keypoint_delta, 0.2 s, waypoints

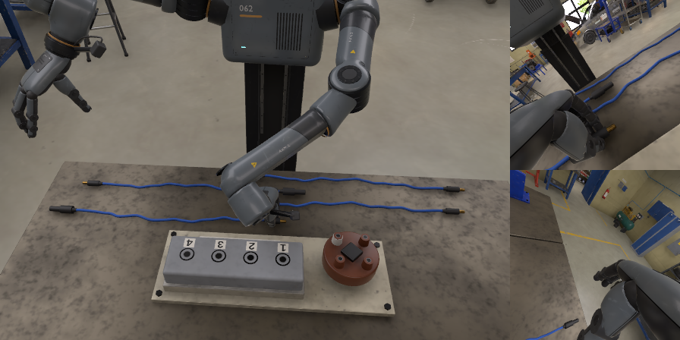R -411 528 684, -1 100 0, -78 0 -62, 96, tips 17 -13 122, 29 106 123, 6 107 125, -18 107 121. L 43 839 664, 13 99 5, -10 6 -99, 9, tips 16 -33 123, 25 -58 125, 6 -59 124, -13 -40 62. Base. Camera 856, 0 71 71, 100 0 0

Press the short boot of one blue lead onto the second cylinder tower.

R500500500 L500502500501500509499501491t505463482i498521490m500517490r500500498 B500500500
